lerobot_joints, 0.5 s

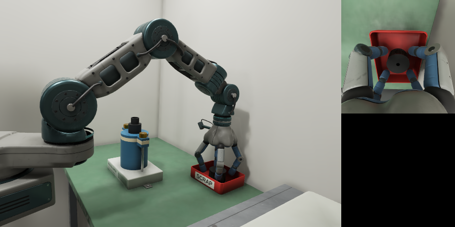R joints 42 -21 45 81 0 53 37, 616 -279 46, 0 0 -100, 53 -85 0, 74, tips 0 -46 157, 47 0 157, 0 46 158, -46 0 157. Torso joints 579. Base. Camera -60 -621 375, 75 63 -19, 65 -76 5
{"j1.pos": 42.3, "j2.pos": -21.1, "j3.pos": 45.4, "j4.pos": 81.1, "j5.pos": -0.1, "j6.pos": 53.4, "j7.pos": 36.9, "grip.pos": 46, "thumb_x.pos": 0.0, "thumb_y.pos": -46.4, "thumb_z.pos": 157.4, "index_x.pos": 46.7, "index_y.pos": 0.0, "index_z.pos": 156.9, "middle_x.pos": 0.0, "middle_y.pos": 46.2, "middle_z.pos": 157.7, "ring_x.pos": -46.3, "ring_y.pos": 0.0, "ring_z.pos": 156.9, "t1.pos": 579.3, "forward.pos": 0.0, "left.pos": 0.0, "turn_left.pos": 0.0}

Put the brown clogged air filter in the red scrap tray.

{"j1.pos": 42.9, "j2.pos": -22.3, "j3.pos": 27.9, "j4.pos": 88.1, "j5.pos": -0.2, "j6.pos": 64.0, "j7.pos": 37.7, "grip.pos": 68, "thumb_x.pos": 0.0, "thumb_y.pos": -64.4, "thumb_z.pos": 157.4, "index_x.pos": 64.7, "index_y.pos": 0.0, "index_z.pos": 157.9, "middle_x.pos": 0.0, "middle_y.pos": 64.2, "middle_z.pos": 157.7, "ring_x.pos": -64.4, "ring_y.pos": 0.0, "ring_z.pos": 157.9, "t1.pos": 579.3, "forward.pos": 0.1, "left.pos": 0.0, "turn_left.pos": 0.0}
